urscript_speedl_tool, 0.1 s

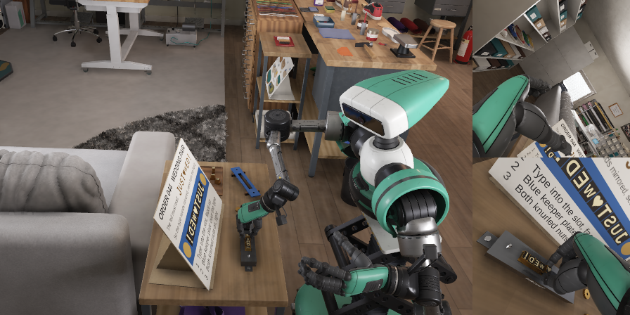R 93 990 1077, 1 99 13, -100 1 -1, 3, tips 14 33 124, 16 58 126, 7 44 68, -10 41 61, -22 40 55. L 220 652 676, -71 -11 69, 70 -1 71, 96, tips 15 12 123, 21 -106 124, 4 -106 125, -13 -107 122, -28 -104 102. Base. Camera 1029, 3 54 84, 100 -6 0

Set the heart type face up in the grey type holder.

speedl(in_tool([0.004, 0.000, 0.003, -0.01, -0.21, 0.00]), a=5) # right
rq_move(255) # right
set_thumb([0.000, 0.000, 0.000]) # right
set_index([0.000, 0.000, 0.000]) # right
set_middle([0.000, 0.000, 0.000]) # right
set_ring([0.000, 0.000, 0.000]) # right
set_little([0.000, 0.000, 0.000]) # right
speedl(in_tool([0.000, 0.000, 0.000, 0.00, 0.00, 0.00]), a=5) # left
rq_move(0) # left
set_thumb([0.000, 0.000, 0.000]) # left
set_index([0.000, 0.000, 0.000]) # left
set_middle([0.000, 0.000, 0.000]) # left
set_ring([0.000, 0.000, 0.000]) # left
set_little([0.000, 0.000, 0.000]) # left
set_base([0.000, 0.000, 0.00])
